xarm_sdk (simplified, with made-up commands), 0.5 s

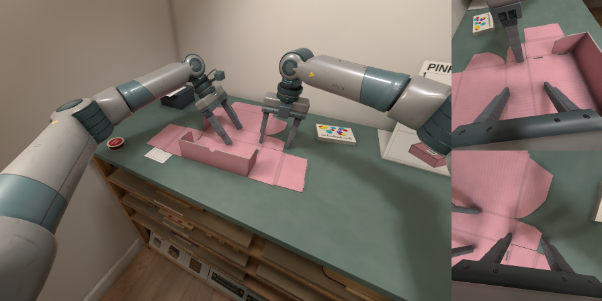R 690 -37 15, 1 6 -100, -8 -100 -6, 80. L 704 110 19, -12 -57 -81, -98 20 0, 95. Base. Head 12 40. Camera 136 18 424, 75 16 -65, 21 -98 0
right.set_servo_cartesian([690.1, -37.3, 15.0, -176.7, 0.0, -4.7])
right.set_gripper_position(534)
left.set_servo_cartesian([704.5, 110.4, 19.3, -180.0, -35.7, -101.5])
left.set_gripper_position(629)
base.move(0.0, 0.0, 0.0)
head.move(12.1, 40.1)

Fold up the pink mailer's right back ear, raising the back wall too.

right.set_servo_cartesian([690.9, -28.5, 14.4, -176.7, -10.2, -5.4])
right.set_gripper_position(529)
left.set_servo_cartesian([703.7, 108.9, 4.6, -180.4, -35.0, -101.0])
left.set_gripper_position(631)
base.move(0.0, 0.1, 0.0)
